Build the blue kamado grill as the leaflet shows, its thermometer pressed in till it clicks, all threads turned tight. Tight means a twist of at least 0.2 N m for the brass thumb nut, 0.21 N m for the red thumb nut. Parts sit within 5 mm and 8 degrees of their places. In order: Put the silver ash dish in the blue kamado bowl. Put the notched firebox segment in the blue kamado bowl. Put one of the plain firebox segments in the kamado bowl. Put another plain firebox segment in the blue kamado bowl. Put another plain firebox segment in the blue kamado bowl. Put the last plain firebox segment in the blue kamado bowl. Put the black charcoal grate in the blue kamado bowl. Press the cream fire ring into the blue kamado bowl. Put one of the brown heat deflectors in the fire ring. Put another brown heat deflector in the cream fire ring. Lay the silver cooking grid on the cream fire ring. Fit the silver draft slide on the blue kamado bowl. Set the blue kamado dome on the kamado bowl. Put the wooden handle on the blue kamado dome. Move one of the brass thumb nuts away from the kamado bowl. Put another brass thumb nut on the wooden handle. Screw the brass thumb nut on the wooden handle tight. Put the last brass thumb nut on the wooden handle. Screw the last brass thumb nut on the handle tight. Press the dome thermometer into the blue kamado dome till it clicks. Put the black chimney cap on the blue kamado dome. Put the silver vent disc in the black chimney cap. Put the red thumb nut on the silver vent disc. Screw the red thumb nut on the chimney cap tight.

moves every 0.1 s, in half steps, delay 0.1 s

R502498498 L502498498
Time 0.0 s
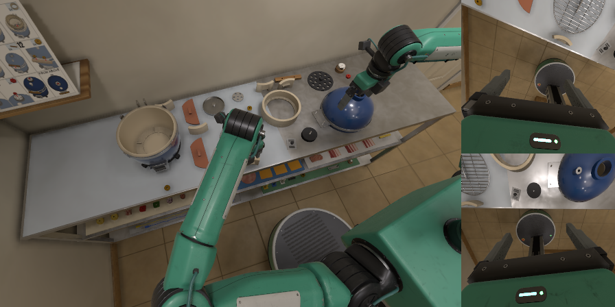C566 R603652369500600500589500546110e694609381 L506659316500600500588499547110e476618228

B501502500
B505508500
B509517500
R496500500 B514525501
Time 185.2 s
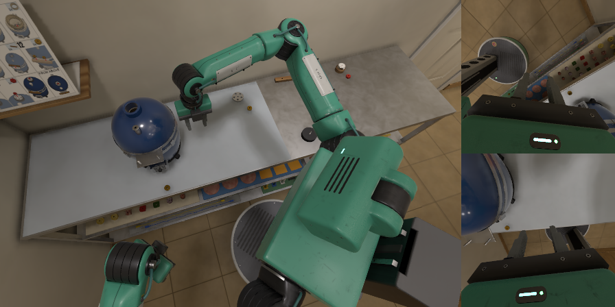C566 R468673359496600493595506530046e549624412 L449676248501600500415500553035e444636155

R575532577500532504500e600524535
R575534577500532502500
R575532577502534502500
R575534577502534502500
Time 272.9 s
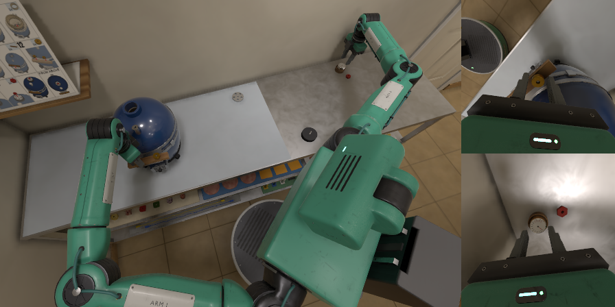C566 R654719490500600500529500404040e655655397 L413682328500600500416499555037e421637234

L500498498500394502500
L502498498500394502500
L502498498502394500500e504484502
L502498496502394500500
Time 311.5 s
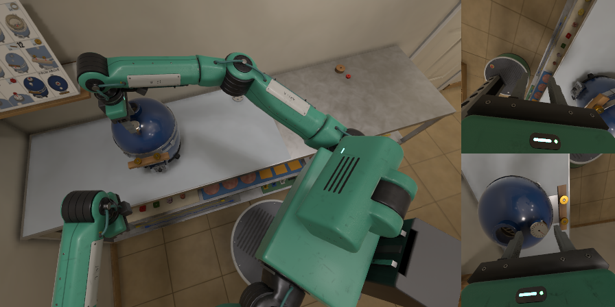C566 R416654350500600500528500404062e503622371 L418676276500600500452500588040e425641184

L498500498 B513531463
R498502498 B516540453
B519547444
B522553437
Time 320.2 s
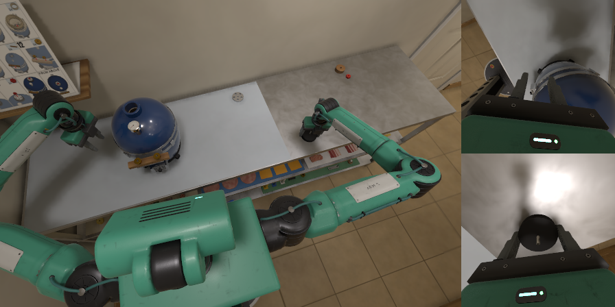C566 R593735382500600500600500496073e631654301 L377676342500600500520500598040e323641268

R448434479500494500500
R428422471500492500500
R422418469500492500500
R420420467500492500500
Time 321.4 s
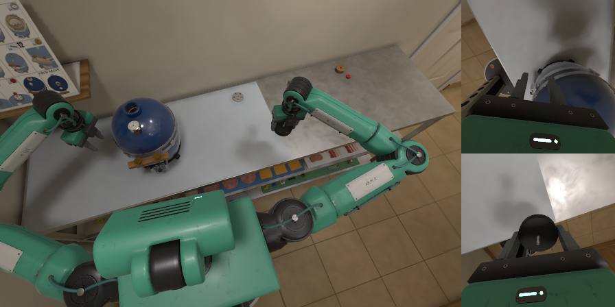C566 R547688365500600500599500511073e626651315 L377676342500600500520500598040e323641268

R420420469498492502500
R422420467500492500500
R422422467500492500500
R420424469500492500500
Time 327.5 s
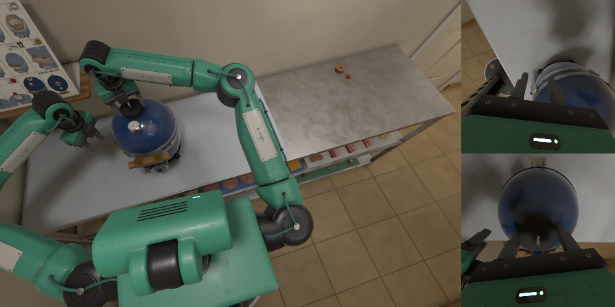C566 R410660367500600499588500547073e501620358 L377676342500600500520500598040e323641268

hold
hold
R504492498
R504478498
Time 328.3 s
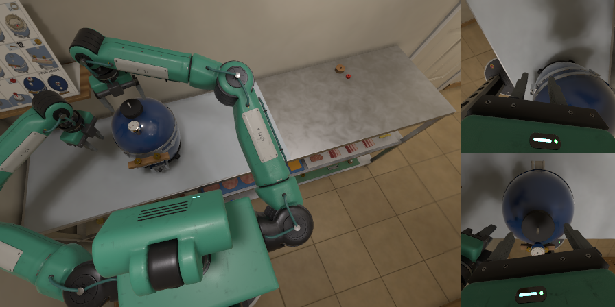C566 R410649367500600499589500545100e500616356 L377676342500600500520500598040e323641268

R584460519500512500500e576460507
R594478523500512500500e584474513
R592488521500510500500e582492517
R596496521500510500500e588502519
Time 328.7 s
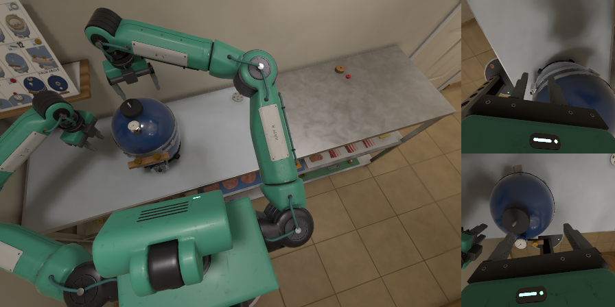C566 R426641371500600500593500538100e514608356 L377676342500600500520500598040e323641268

R602498525500510500500
R606502529500510500500
R602508531500512500500
R596518533500512500500
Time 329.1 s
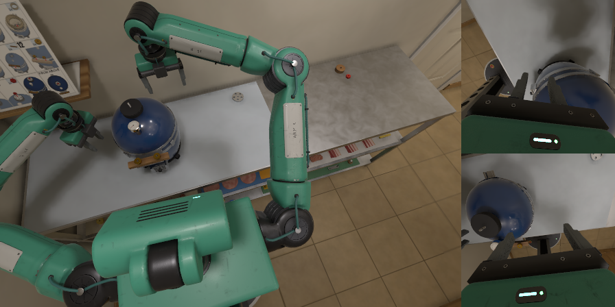C566 R448642377500600500595500531100e534609360 L377676342500600500520500598040e323641268

R586528537500512500500e574522503
R579538543500512498500e566524501
R571546547500510498500
R563558551500510500500
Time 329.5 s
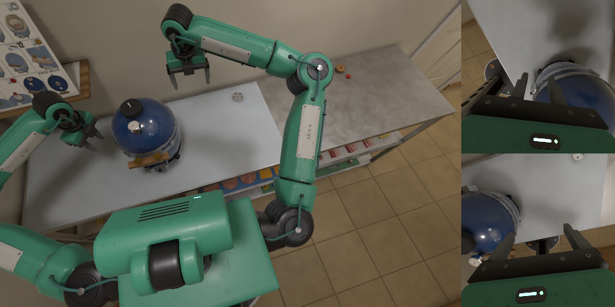C566 R464648385500600500597500523100e551613361 L377676342500600500520500598040e323641268

R555568555500512500500
R549574557500512500500
R543578559500512500500
R541582559500512500500e516540508
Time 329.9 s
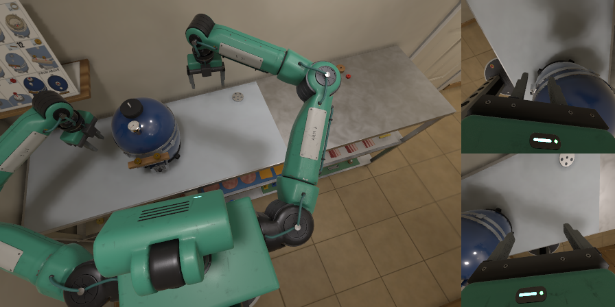C566 R477664398500600499599500514100e561622362 L377676342500600500520500598040e323641268

R543580561502512500500
R543580561502510500500
R543580561500510500500
R543582559500512500500
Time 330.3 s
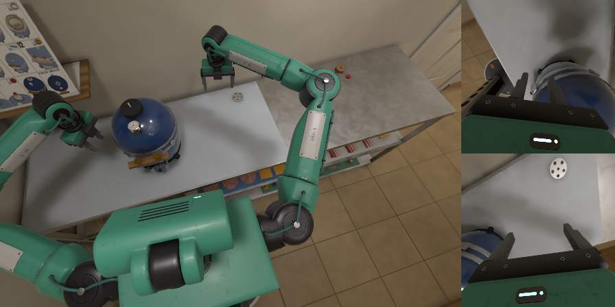C566 R485682412500600499600500505100e565631363 L377676342500600500520500598040e323641268

R543580559502512500500
R543580559502510500500
R541580559502512500500
R541582561502512500500
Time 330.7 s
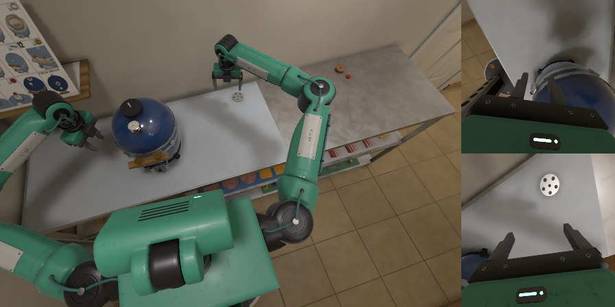C566 R494700425500600500600500497100e566640365 L377676342500600500520500598040e323641268

R541580561500510500500
R543580559500510500500
R537572554502510500500
R527552538502508500500
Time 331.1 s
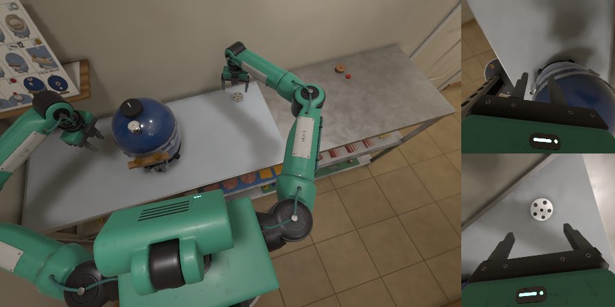C566 R503718438500600499599500489100e563650366 L377676342500600500520500598040e323641268

R514528522502506500500
R506508508
R502500500
hold
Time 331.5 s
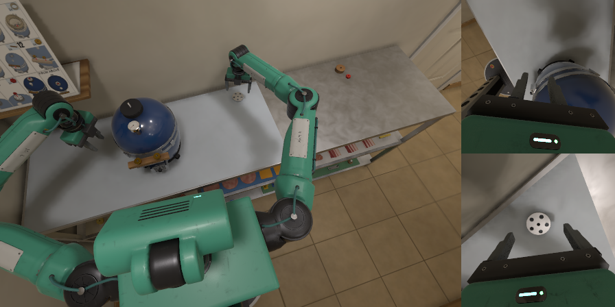C566 R506724443500600500599500485100e560654367 L377676342500600500520500598040e323641268

hold
hold
hold
R500496496
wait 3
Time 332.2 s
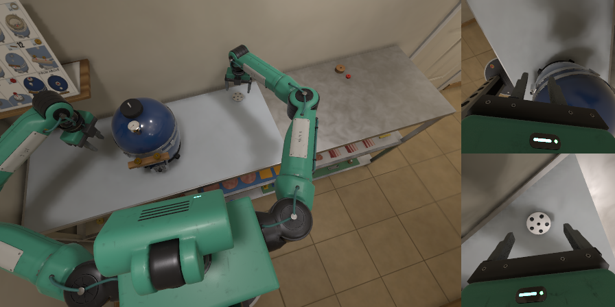C566 R506723443500600500599500485100e560654367 L377676342500600500520500598040e323641268

R500516498500500500486
R502536496
R502550496
R502550496
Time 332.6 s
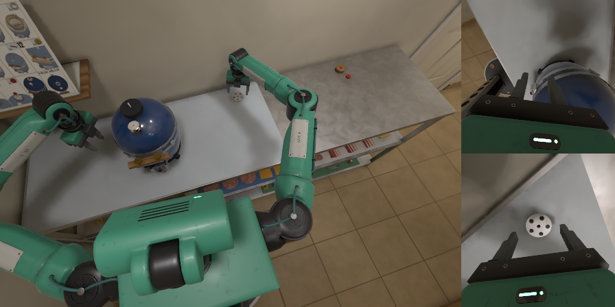C566 R506729442500600500599500485086e560656367 L377676342500600500520500598040e323641268

R502538496
R502522496
R500508498
hold
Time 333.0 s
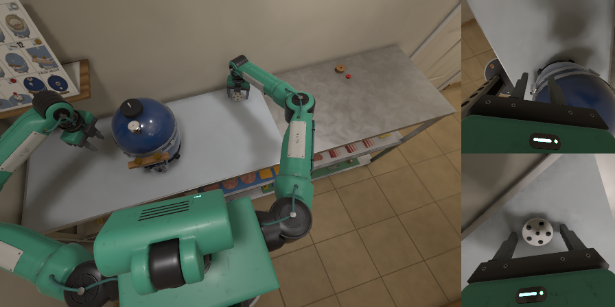C566 R506736442500600500599500485086e559660367 L377676342500600500520500598040e323641268

hold
hold
R500498498500500500460
R500498498500500500460
R502498498500500500460
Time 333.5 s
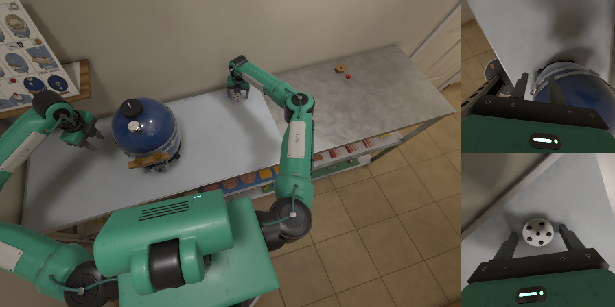C566 R506736442500600500599500485073e558661367 L377676342500600500520500598040e323641268

R502498498500500500490
R500488496500498500490
R498474492500498500490
R490452480502496500500
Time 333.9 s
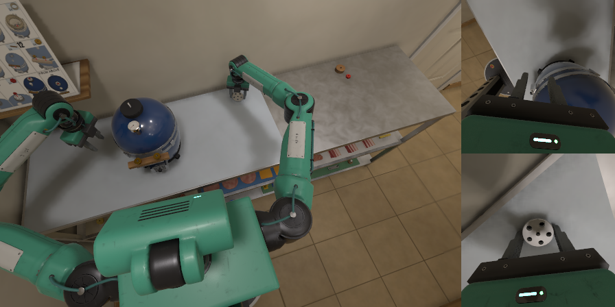C566 R506736442500600500599500486061e559660367 L377676342500600500520500598040e323641268

R475428458500494500500
R465414442500490500500
R461410437500488500500
R461410437498488500500
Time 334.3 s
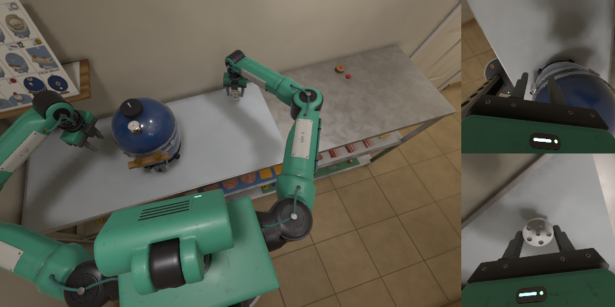C566 R501722435500600501600500491061e564653366 L377676342500600500520500598040e323641268

R459410437498488502500
R459410437498488502500
R461410437500488500500e498454496
R461410437500488500500
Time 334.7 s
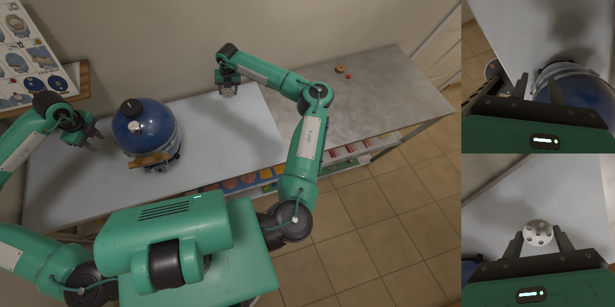C566 R493704422500600500600500500061e567644365 L377676342500600500520500598040e323641268

R461410435500488500500
R461412435498488500500
R461412437498488500500
R461410439498488500500
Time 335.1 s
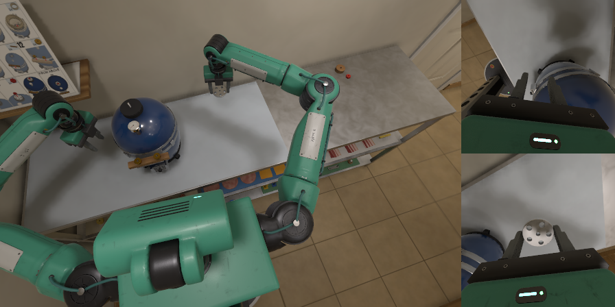C566 R484685408500600501600500508061e566635364 L377676342500600500520500598040e323641268

R461410439500488500500
R461412437500488500500e468452496
R459416437500488500500e466452494
R455420441500488500500e458458497
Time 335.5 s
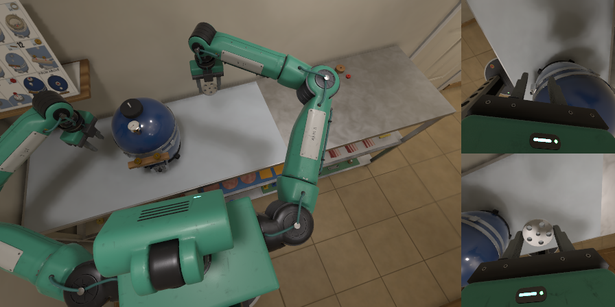C566 R475666395500600500598500517061e562625363 L377676342500600500520500598040e323641268

R447430445500488500500e450464499
R439440449500488500500e442466499
R431452451500488500500e432470499
R421462455498488500500e424476499
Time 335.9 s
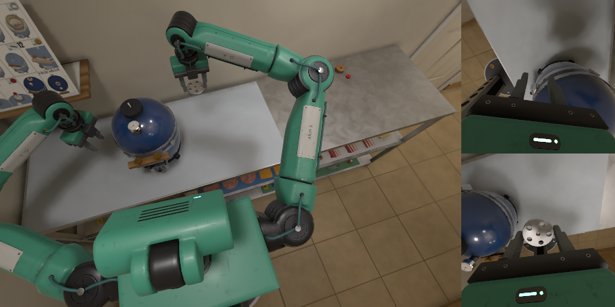C566 R466652385500600501597500525061e552617362 L377676342500600500520500598040e323641268

R413472461500488502500e414480499
R406482465500488502500e408486495
R400490467500488500500
R398496469500490500500
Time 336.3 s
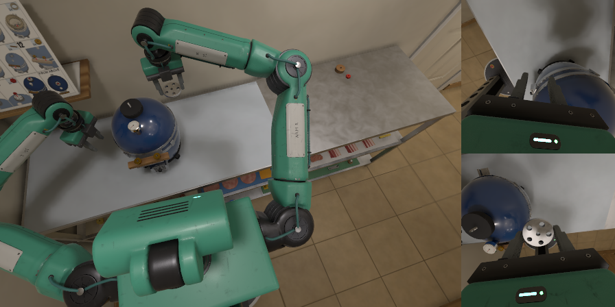C566 R445645375500600500594500535061e534611361 L377676342500600500520500598040e323641268

R402498471502490502500
R414500475502490502500
R426500479500490502500
R436504481500492502500
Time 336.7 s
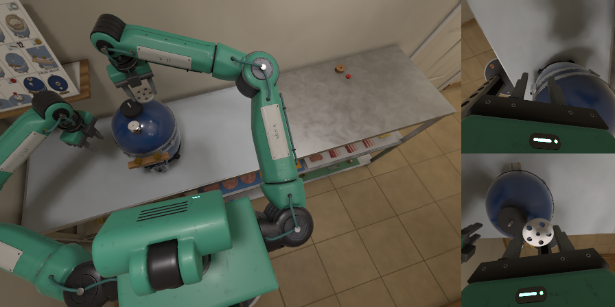C566 R423644370500600500591500542061e513611358 L377676342500600500520500598040e323641268

R442512483500492500500
R458514487500492500500
R482506494
R500500498
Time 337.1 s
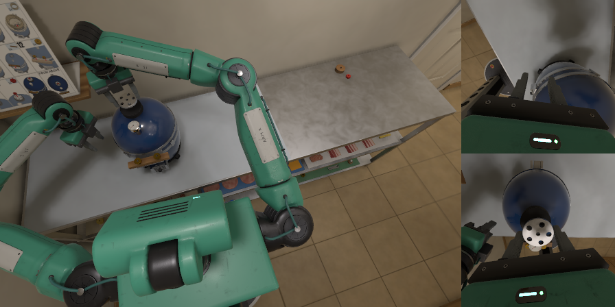C566 R410647366501600500588500548061e500613354 L377676342500600500520500598040e323641268

hold
R504498498
R502500500
R502504502
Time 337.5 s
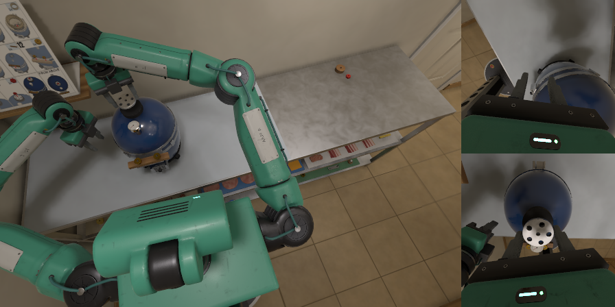C566 R410647366500600500588500548061e500613354 L377676342500600500520500598040e323641268

R502508502
R504508502
R504508500
R502508500
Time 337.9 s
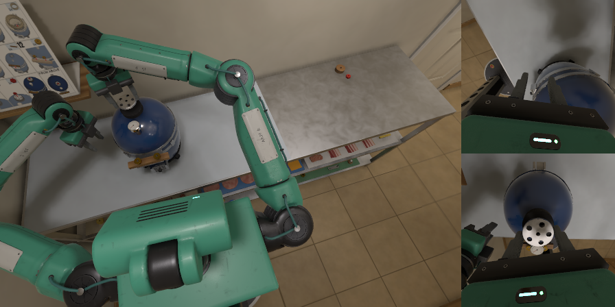C566 R410649367500600500588500548061e500614355 L377676342500600500520500598040e323641268

R502510498
R502510498
R504508498
R504508500
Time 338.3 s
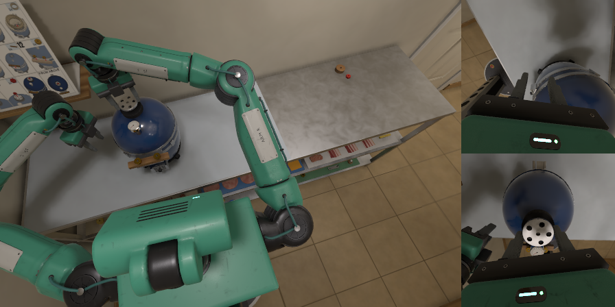C566 R409651367500600500588500548061e500615355 L377676342500600500520500598040e323641268

R504510500
R504510498
R504510498
R502510498e498500500
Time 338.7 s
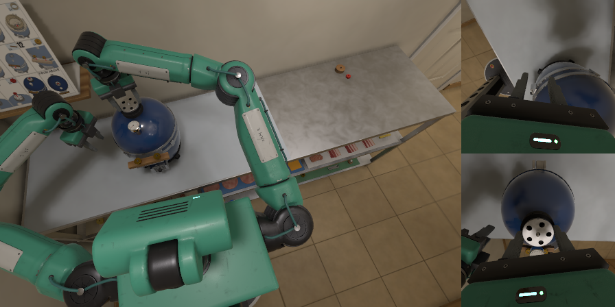C566 R410654367500600500588500548061e501616356 L377676342500600500520500598040e323641268

R502506498e498498498
Re496504500
hold
hold
